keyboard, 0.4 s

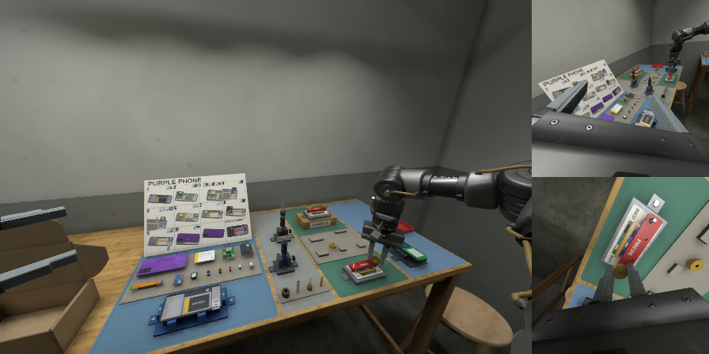R 379 453 493, 0 100 0, -84 0 54, 24. L -373 199 276, 64 7 77, 70 36 -62, 110. Base. Camera 508, 0 31 95, 100 0 0

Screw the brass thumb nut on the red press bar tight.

R> q47 z15
